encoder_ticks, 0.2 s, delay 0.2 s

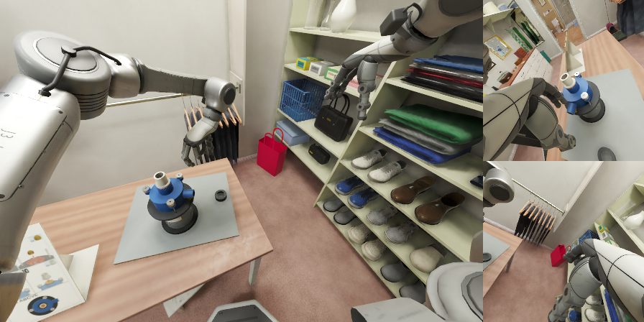R joints 64 84 -17 113 -94 100 -138, 499 -325 527, 0 0 -100, 100 0 0, 104, tips 9 -10 133, 25 112 135, 7 113 135, -11 113 131. L joints 107 27 -111 63 -58 107 -6, 601 76 309, -1 0 -100, 62 -78 -1, 67, tips 12 -9 134, 25 -92 135, 7 -93 136, -11 -43 71. Torso joints 765. Base. Camera 138 -14 699, 73 -10 -68, -13 -99 0
2776,3007,1854,3330,983,3187,480,104,9,-10,133,25,112,135,7,113,135,-11,113,131,3265,2355,786,2765,1383,3262,1983,67,12,-9,134,25,-92,135,7,-93,136,-11,-43,71,765,0,0,2048

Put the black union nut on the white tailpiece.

2777,3006,1853,3330,983,3187,481,104,9,-10,133,25,112,135,7,113,135,-11,113,131,3206,2249,767,2715,1267,3177,1847,67,12,-9,134,25,-92,135,7,-93,136,-11,-43,71,765,0,0,2048
